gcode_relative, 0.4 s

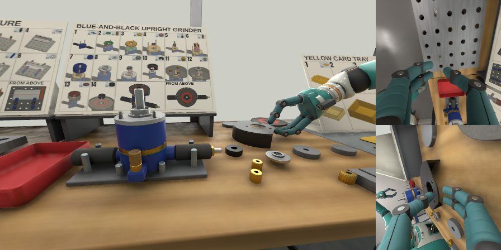R 538 -301 42, 5 85 -53, -6 -53 -85, 15, tips 0 -17 146, 12 16 147, -12 16 146. L 373 452 194, 0 0 -100, 98 -17 0, 19, tips 0 19 145, 12 -18 146, -12 -18 147. Base. Head -6 16. Camera 190 -10 147, 96 -10 -27, -11 -99 0

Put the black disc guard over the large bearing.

T1 G91 G1 X0.9 Y18.2 Z5.9 A0.0 B0.0 C0.0 S15.9
T2 G91 G1 X0.0 Y0.0 Z0.0 A0.0 B0.0 C0.0 S19.3
